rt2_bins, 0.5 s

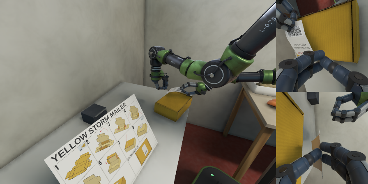R 493 -32 170, 80 58 -14, 11 8 99, 0, tips 0 -8 145, 12 5 147, -12 4 147. L 564 92 201, -14 -54 -83, 8 83 -55, 0, tips 0 5 145, 12 -4 146, -12 -4 146. Base. Camera 120 739 582, 64 -60 -48, -68 -73 0

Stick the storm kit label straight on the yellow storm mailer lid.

0 128 129 127 128 128 130 255 128 128 128 128 128 128 128 128 128 135 144 94 177 110 168 255 128 128 128 128 128 128 128 128 128 128 128 128
